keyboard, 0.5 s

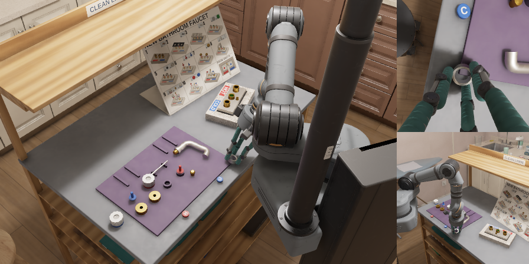R 128 1049 959, -35 93 -11, -88 -37 -30, 32. Base. Camera 1072, 0 70 72, 100 0 0

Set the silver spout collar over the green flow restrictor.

> d14 r47 w26 e4 l3 x12
